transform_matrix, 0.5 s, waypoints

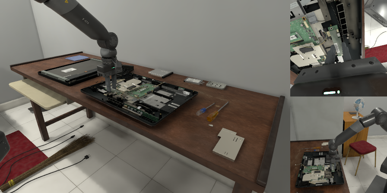R 463 516 66, 0 0 -100, -74 -68 0, 23. Camera 526 -313 414, 11 89 -44, 99 -12 0
matrix: 0.676 -0.737 -0.001 0.463 -0.737 -0.676 0.003 0.516 -0.003 -0.002 -1.000 0.066; gripper: 0.023

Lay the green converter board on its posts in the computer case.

matrix: 0.676 -0.737 -0.001 0.462 -0.737 -0.676 0.005 0.517 -0.004 -0.003 -1.000 0.060; gripper: 0.013
